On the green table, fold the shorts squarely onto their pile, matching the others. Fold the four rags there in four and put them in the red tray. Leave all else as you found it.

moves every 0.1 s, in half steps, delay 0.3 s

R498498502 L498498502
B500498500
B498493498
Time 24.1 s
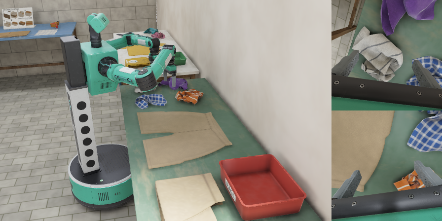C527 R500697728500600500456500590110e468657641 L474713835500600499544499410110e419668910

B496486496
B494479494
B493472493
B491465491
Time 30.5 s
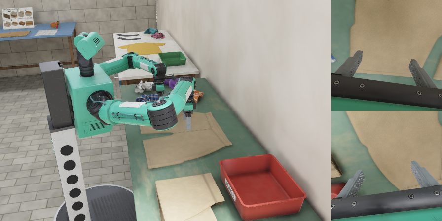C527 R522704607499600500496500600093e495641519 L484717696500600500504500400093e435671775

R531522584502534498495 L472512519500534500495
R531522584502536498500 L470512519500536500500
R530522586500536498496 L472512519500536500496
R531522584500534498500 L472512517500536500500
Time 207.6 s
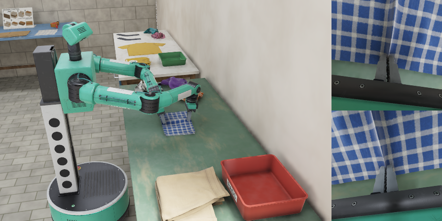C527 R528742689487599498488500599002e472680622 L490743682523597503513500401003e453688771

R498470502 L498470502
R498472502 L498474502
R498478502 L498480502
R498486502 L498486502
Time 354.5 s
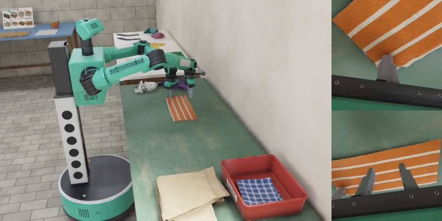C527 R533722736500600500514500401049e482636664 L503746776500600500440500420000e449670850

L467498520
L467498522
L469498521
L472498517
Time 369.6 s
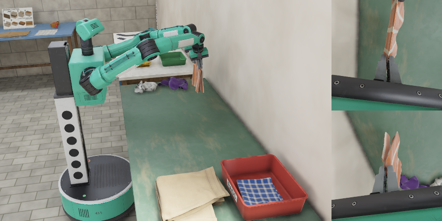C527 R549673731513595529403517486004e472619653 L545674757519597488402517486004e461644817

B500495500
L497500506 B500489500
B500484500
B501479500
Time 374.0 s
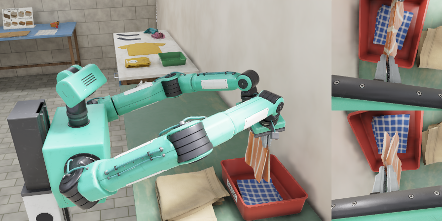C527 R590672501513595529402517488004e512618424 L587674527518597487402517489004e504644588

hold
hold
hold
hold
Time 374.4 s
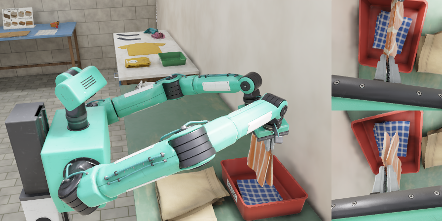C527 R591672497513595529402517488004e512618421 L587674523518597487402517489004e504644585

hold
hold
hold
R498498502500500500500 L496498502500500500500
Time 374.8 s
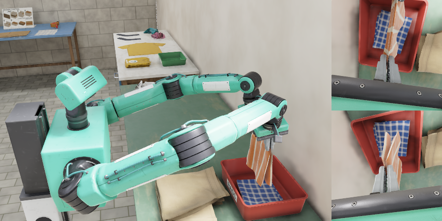C527 R591672498513595528402517488004e512619421 L587674524518597487402517489004e504644585

hold
R502500502 L502502502
R508504503500500498500 L509506505500500498500
R517510508501500494500 L519510508501498494500
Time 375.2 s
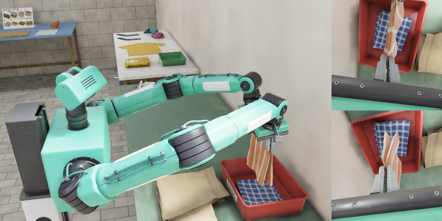C527 R591672498513595529402517488004e512619421 L587674523518597487402517489004e504644585

R527516511499500492500 L527514509501498492500
R537520514499498492500 L535520512503498492500
R540524517501498490500 L541526513501500490500
R542528519501500488500 L543530513501500488500
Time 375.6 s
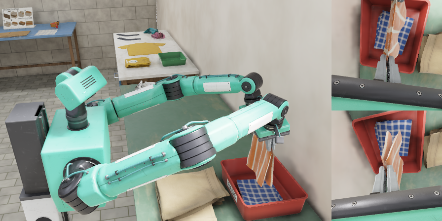C527 R594674499515595529403519488004e514620424 L591676524521597487403519488004e505645584

R540530517501500488500 L541532513501498488500
R538532517501500490500 L539532513501498488500
R539534515501498488500 L537534512501500490500
R539538515501500488500 L539538513501500490500
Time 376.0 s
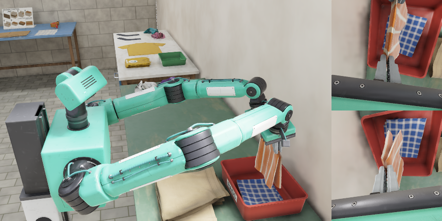C527 R603680502521593529404526487004e517626429 L600682527527596488404525488004e506649581

R539540515503500488500 L539540513501500488500
R535542514501500488500 L535542512501500488500e506524485
R531542510501500488500 L529544511501500488500e505526491
R519546508501500490500 L519546508501500488500e506526497
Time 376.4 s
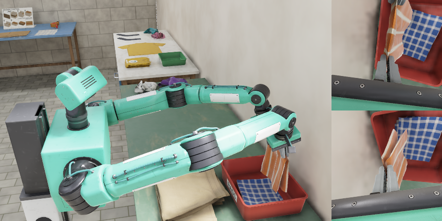C527 R612688505528591531406533487004e521633434 L608690529534594489406532487004e508654578

R507550505501500490500 L510552503501500490500
R496550502 L496548502
R484544498502502496500 L482542498500500496500
R468536496 L468536496
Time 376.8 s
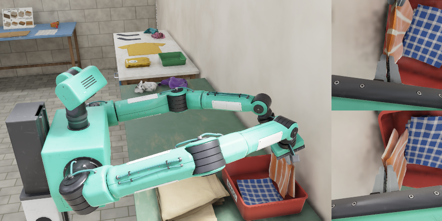C527 R618698507534589531409539487004e523638436 L614700531541591490409540488004e508659579

R455532493500500500500e499502470 L454532495500500500500
R449532492500500504500e501508470 L448532494500500504500
R452536494499500506500 L452536494499500506500
R458540495499500506500 L459542493499500506500
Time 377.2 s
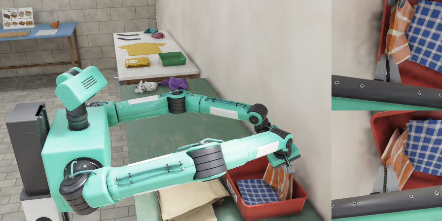C527 R613708507536588532410542488004e523638430 L609710530543590491410542488004e507663588

R460542495499500506500 L460542495499502506500
R458540495499500508500 L458540495499502508500
R456538495499500510500e506528483 L456538495499500510500
R457538493499500512500e508536481 L456538495499500510500
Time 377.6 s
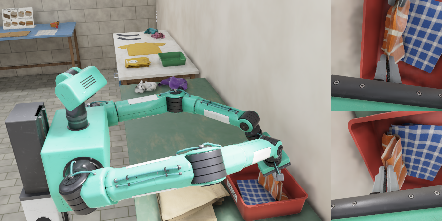C527 R605715505533589531409538488004e522639426 L601718529540591490409538487004e506667594

R457540493499500512500 L459538493499500512500
R456540495499500512500 L458540495498500514500
R456536495499500512500 L456536495498500514500
R458534495498500514500 L456532495498500514500e498516504
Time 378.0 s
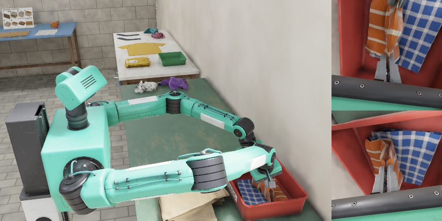C527 R596724504526591531406531487004e523643422 L593726528533594490406532487004e504671597

R462528496498500514500 L462528494498502514500e500510498
R470520497499500512500 L470520497499502512500
R478512497497500508500 L478512497499500508500
R486504498 L486504498
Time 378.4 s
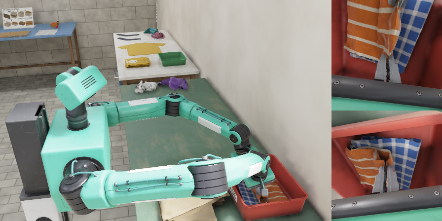C527 R588732503518594530404522486004e523645420 L584734527524596488403522487004e504673599

R492500501500500502500 L492500501500500502500
hold
hold
L500498500
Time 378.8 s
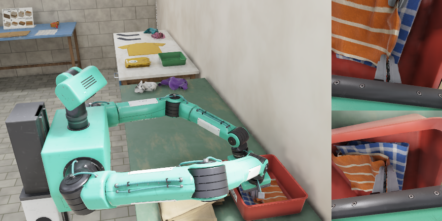C527 R584735503513595528403518486004e523646420 L581737526519597488402517487004e504674599

R498498500
L498498500
hold
R494498501500502502500 L494498497500500502500
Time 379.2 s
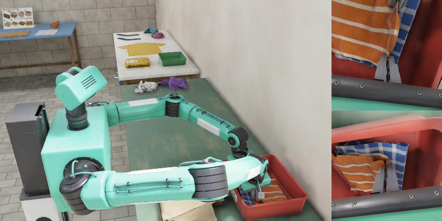C527 R584735503513595529403517486004e523646420 L581737526519597488402517487004e504674599

R488498501 L489498491
R484498500500500504500 L485498490500500504500
R482498498500500504510 L483498494500500504510
R484498498499500506506 L486498496497500506506
R488498499499500506511 L488498499497500506504
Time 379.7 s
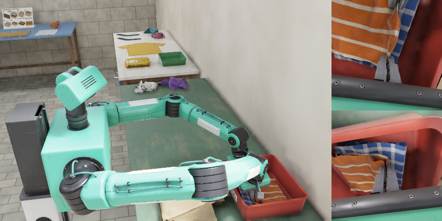C527 R583735503512595528402516487004e523645419 L580737525518598488402516487004e504674598

R492498499 L490498499499500506500
R492498501500500504500 L490498499
R490496501499500506500 L490496499499500506500
R488496501499500508500 L490494499499500508500
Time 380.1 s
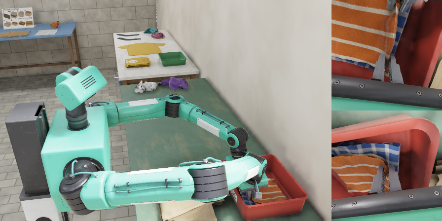C527 R580735503508596528402512486017e523646419 L577737525514598487402512487009e504675599

R488494499499500510500 L488494499499500510500
R488492497497500510500 L488494499499500510500
R490486499497500508500 L490486499499500508500
R492476499499500506500 L492474501499500506500
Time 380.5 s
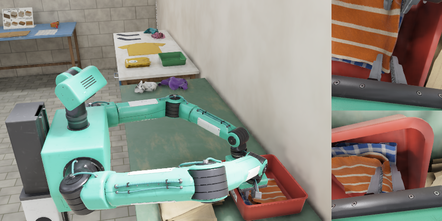C527 R579734503504596528401508486017e523646419 L576736524509599486401507487018e504675598

R494468499 L494466501
R498466500 L496466502
R498458502 L498460502
R500446502500500500504e502494504 L500446504500500500504e500472496
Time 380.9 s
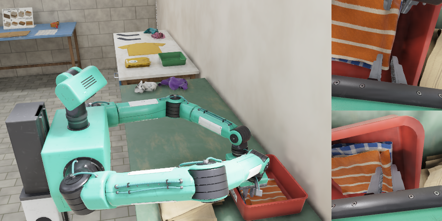C527 R577731502498596527401502486017e523645419 L574733524503599486401502487018e504673597

R502430500500498500500e494474503 L501430508e500464498
R502418498500494500503 L501418510498500498503e500460500
R502412496500492498500 L502414514498500496500
R503414492500490498500 L504412519499500494500
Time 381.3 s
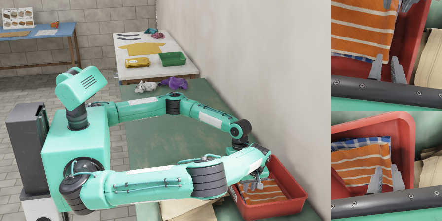C527 R577722502498596527401502486021e521641418 L574723525503599486401502487022e504668598

R506414483500488498500 L505414525499500494500
R508416479500486498505 L506416531496500496505
R509424477500488498500 L506426533498500496500e493466507
R507434477500490498500 L508434531498502496500e491468507
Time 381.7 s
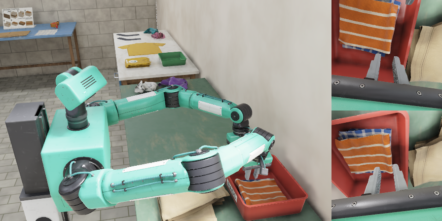C527 R578704501497596527402503480024e519634417 L575706528507599485401505487025e503659600

R505448478500492498500 L505448527498500496500
R502464484500494498500 L504464521
R501480492 L501480510500500498500
hold
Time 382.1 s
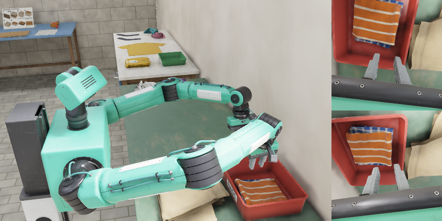C527 R580689496497596527404505471029e516630414 L578691535510598483401507487030e501653603

hold
hold
hold
L498498502
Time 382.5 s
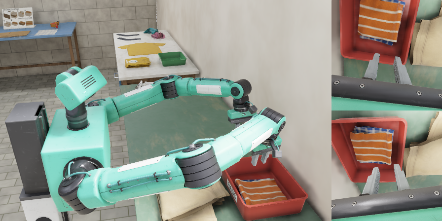C527 R581685494497596527405505470029e516629414 L578687537511598483401509487030e500652603

B500502500
B500505500
B500510500
B500515500
L496498504 B499520500
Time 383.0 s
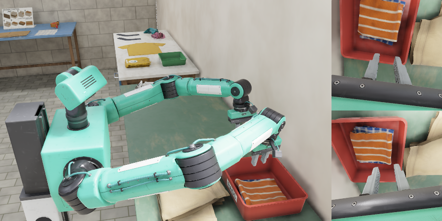C527 R581686495497596527405505470029e516629415 L578687537511598483401509487030e500652604

B499525499
B499529499
B500533500
B499538500
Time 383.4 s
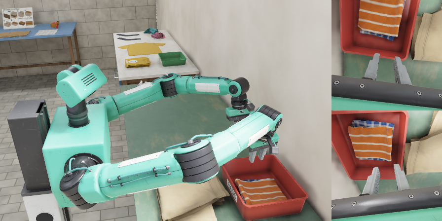C527 R580686502497596527405505470029e514629423 L577687545511598483401508487030e499652612

B499543500
B499546499
B499550500
B499553500
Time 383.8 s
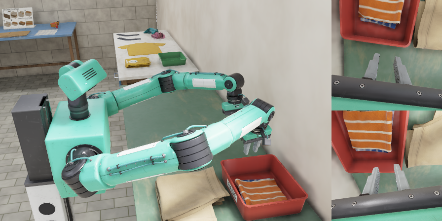C527 R577686517497596527405505470029e512629438 L574688560511598483401508487030e496652627

B499557500
B499561499
B498564499
B498567499
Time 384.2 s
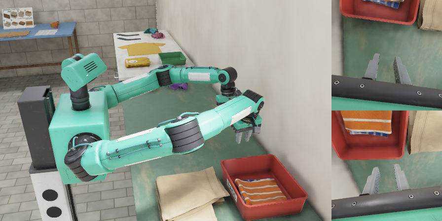C527 R573686539497596527405505470029e508629459 L571687582511598483401509487030e493652649

B498569500
B499571500
B499572499
B499574499
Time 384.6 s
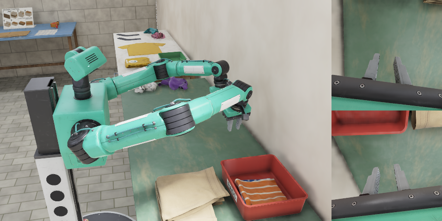C527 R569685566497596527405505470029e503629487 L566687609511598483401509488030e488652676

B498576499
B498577500
B498577499
B498578499
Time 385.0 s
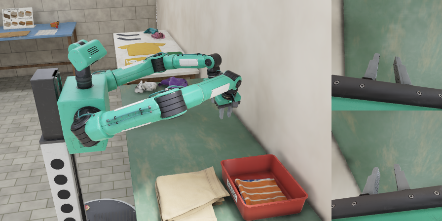C527 R564686597497596527405505470029e498629517 L561688639510598483401508488030e484652707

B498578499
B498578500
B498577500
B499577499
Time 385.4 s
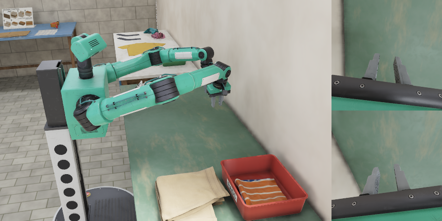C527 R558686629497596527405505470029e493629549 L556687671511598483401509488030e479652739

B499576499
B498574499
B498572500
B498569500
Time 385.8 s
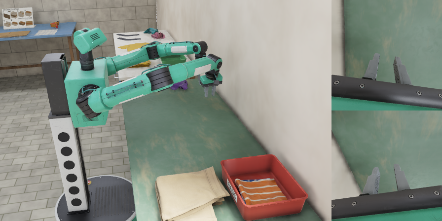C527 R553685660497596527405505471029e487629581 L551687703511598483401509488030e474652770

B499567500
B499565499
B499563499
B498560499
